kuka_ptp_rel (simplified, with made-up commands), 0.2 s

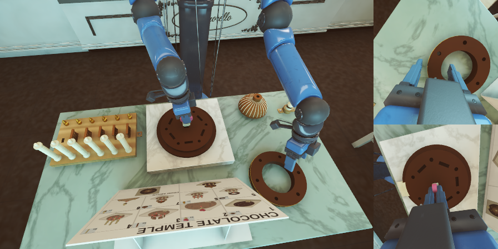R joints -21 13 85 10 -96 -78, 484 -19 101, -3 18 -98, 99 17 0, 9. L joints 13 22 59 -10 -64 30, 604 371 39, 26 22 -94, 64 -77 0, 66. Torso joints 832. Base. Camera 846 -6 635, -53 -2 -85, -4 100 1

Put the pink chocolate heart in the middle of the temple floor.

R: PTP_REL {A1 0.07, A2 -0.06, A3 -0.54, A4 0.03, A5 0.60, A6 -0.17}
R: GRIP(6.2)
L: PTP_REL {A1 -0.07, A2 -0.06, A3 0.15, A4 -0.06, A5 -0.09, A6 0.07}
